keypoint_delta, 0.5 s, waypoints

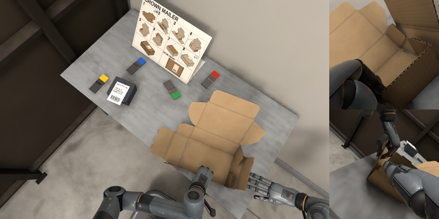R 456 933 -81, -10 99 5, -88 -12 47, 28, tips 58 103 74, 33 143 96, 6 152 103, -22 144 97. L 195 976 -11, 4 100 7, -53 8 -85, 0, tips 18 -37 122, 24 -51 123, 6 -48 124, -14 -42 57. Base. Camera 1827, 1 95 31, 100 -1 0

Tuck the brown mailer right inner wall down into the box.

R475492516507500497498500500t501500500i500499501m500503496r500499500 L500509501498499498498500499t504467483i499519490m500516489r500501500 B500500500
